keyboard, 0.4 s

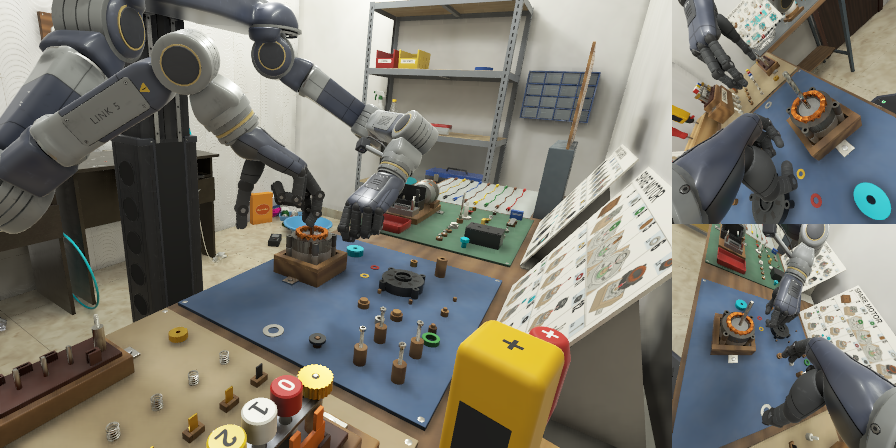R -78 179 548, 0 100 0, 92 0 38, 86, tips 15 -4 124, 23 97 126, 7 97 125, -10 40 66, -22 39 60. L 60 262 685, -5 100 1, 67 3 74, 12, tips 18 -28 107, 18 -66 107, 6 -44 75, -10 -40 66, -21 -39 60. Base. Camera 332, 2 32 95, 100 -6 0

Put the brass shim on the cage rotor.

L> d13 f40 s1 i1 e12
